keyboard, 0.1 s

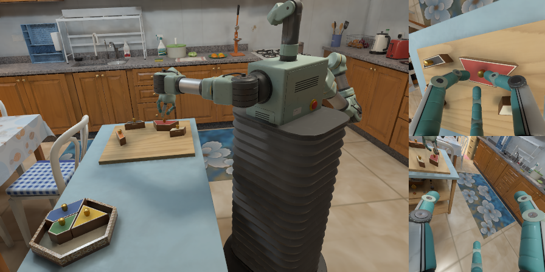R 473 373 1507, -78 40 48, 56 9 82, 142, tips 0 -82 147, 71 41 147, -71 41 147. L -253 544 1450, -32 93 21, 86 19 47, 30, tips 0 23 146, 20 -12 146, -20 -11 146. Base. Camera 665, -2 43 90, 100 4 0

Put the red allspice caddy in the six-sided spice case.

L> f1 w1 x1
